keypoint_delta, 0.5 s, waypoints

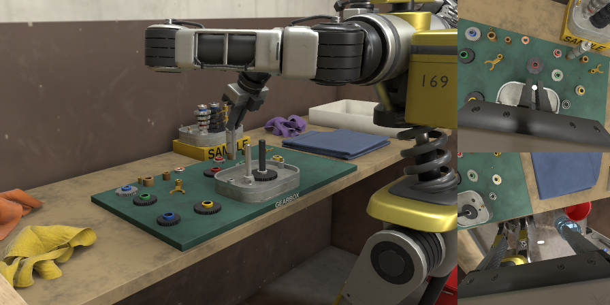R 363 90 1241, 0 100 0, 72 0 70, 110. L 3 252 1114, -35 86 36, 72 0 70, 9. Base. Camera 1228, -1 28 96, 100 3 0

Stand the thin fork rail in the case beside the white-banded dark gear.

R500500500500499500500499500 L601507485495500493507500505 B500500500
